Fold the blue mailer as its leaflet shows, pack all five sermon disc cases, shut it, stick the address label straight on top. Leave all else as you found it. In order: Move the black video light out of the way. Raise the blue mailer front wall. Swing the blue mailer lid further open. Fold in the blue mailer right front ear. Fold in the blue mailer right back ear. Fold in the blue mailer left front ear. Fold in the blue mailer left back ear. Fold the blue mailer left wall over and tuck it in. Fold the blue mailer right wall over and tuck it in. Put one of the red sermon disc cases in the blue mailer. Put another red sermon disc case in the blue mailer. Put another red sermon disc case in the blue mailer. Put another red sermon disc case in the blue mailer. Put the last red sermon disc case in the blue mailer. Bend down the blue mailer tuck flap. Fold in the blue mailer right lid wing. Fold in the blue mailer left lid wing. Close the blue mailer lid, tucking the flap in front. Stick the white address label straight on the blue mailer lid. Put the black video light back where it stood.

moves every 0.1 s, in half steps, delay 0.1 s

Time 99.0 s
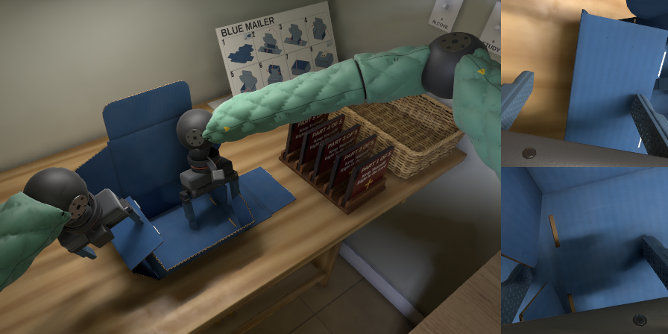C543 R494689403520595475422500438110e600590413 L447670371520590539577461551096e393626231

L525494520515506481473e506526502
L535488526511504488500e507514522
L539488529505500496489
L542488531496498507500
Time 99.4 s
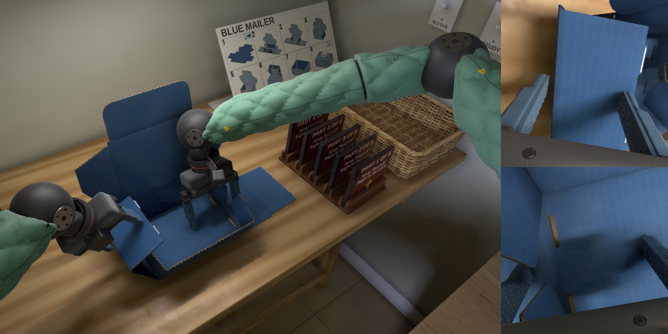C543 R494689403520595475422500438110e600590413 L451670374534581548572445542069e394631228

L538492526491496513500
L525494517492498512500
hold
hold
